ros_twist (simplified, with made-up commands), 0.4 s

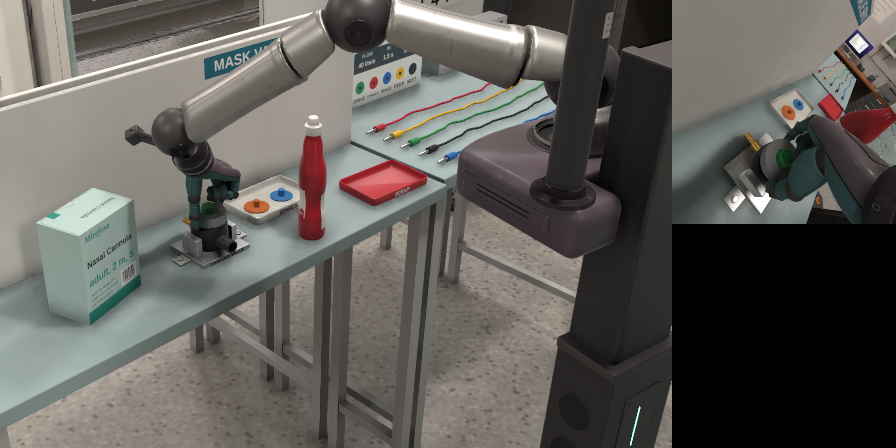R 519 403 972, 1 0 -100, 51 -86 0, 42, tips 15 7 124, 15 85 126, 6 43 69, -10 41 61, -21 39 56. Base. Camera -785 1077 1784, 70 -51 -50, -58 -81 3

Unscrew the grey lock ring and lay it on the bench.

twist: {linear: {x: 0.000, y: -0.001, z: 0.000}, angular: {x: -0.01, y: 0.00, z: 0.20}}
gripper: {position: 0.025}
thumb: {thumb_x: 0.001, thumb_y: 0.029, thumb_z: 0.000}
index: {index_x: 0.004, index_y: -0.023, index_z: -0.001}
middle: {middle_x: 0.000, middle_y: 0.001, middle_z: -0.005}
ring: {ring_x: 0.000, ring_y: 0.000, ring_z: -0.004}
little: {little_x: 0.001, little_y: 0.001, little_z: -0.003}
cmd_vel: {linear: {x: 0.000, y: 0.000}, angular: {z: 0.000}}
